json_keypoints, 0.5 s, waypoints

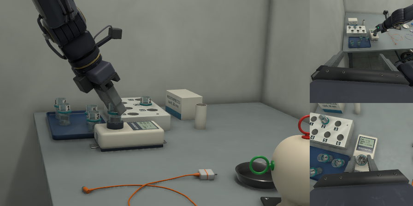R 456 -355 94, 46 -30 -84, -55 -84 0, 35. L 399 59 283, 39 -73 -57, -87 -48 3, 110. Camera -445 -788 343, 91 34 -23, 36 -93 3
{"right": {"points": [400.8, -319.5, 194.2, 470.8, -332.4, 93.8, 440.9, -378.0, 93.7]}, "left": {"points": [352.5, 146.7, 350.6, 342.0, 27.9, 284.3, 455.6, 90.9, 280.8]}}

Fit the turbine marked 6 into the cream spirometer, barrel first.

{"right": {"points": [400.9, -319.1, 180.3, 468.2, -336.2, 79.9, 443.7, -373.5, 79.8]}, "left": {"points": [352.4, 146.9, 350.5, 341.9, 28.1, 284.2, 455.6, 91.1, 280.8]}}
